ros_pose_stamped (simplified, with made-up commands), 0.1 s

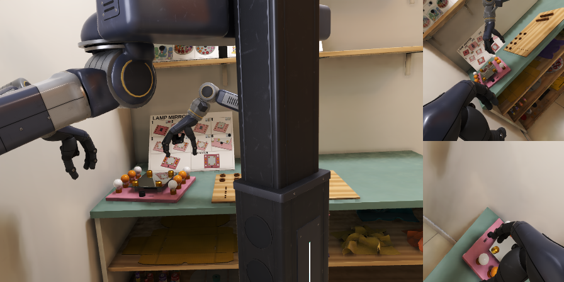R 457 -192 186, 1 1 -100, 65 76 1, 80, tips 14 -1 124, 24 94 125, 6 94 125, -10 41 66, -21 39 60. L 340 208 244, 7 -12 -99, -50 86 -14, 41, tips 15 -19 124, 24 -75 125, 6 -74 125, -10 -40 66, -21 -39 60. Base. Camera -475 501 460, 73 -66 -20, -68 -73 -6
right_pose: {position: {x: 0.4574, y: -0.1923, z: 0.1858}, orientation: {x: -0.348, y: -0.937, z: -0.007, w: 0.000}}
right_gripper: {position: 0.0798}
right_thumb: {thumb_x: 0.0144, thumb_y: -0.0005, thumb_z: 0.1245}
right_index: {index_x: 0.0240, index_y: 0.0943, index_z: 0.1250}
right_middle: {middle_x: 0.0057, middle_y: 0.0943, middle_z: 0.1248}
right_ring: {ring_x: -0.0101, ring_y: 0.0406, ring_z: 0.0657}
right_little: {little_x: -0.0212, little_y: 0.0387, little_z: 0.0597}
left_pose: {position: {x: 0.3397, y: 0.2083, z: 0.2435}, orientation: {x: -0.259, y: 0.963, z: -0.067, w: 0.019}}
left_gripper: {position: 0.0409}
left_thumb: {thumb_x: 0.0151, thumb_y: -0.0186, thumb_z: 0.1240}
left_index: {index_x: 0.0237, index_y: -0.0747, index_z: 0.1250}
left_middle: {middle_x: 0.0058, middle_y: -0.0742, middle_z: 0.1252}
left_ring: {ring_x: -0.0098, ring_y: -0.0402, ring_z: 0.0659}
left_little: {little_x: -0.0209, little_y: -0.0395, little_z: 0.0595}
base: {forward: 0.0000, left: 0.0000, turn_left: 0.000}

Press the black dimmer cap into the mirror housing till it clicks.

finished: true
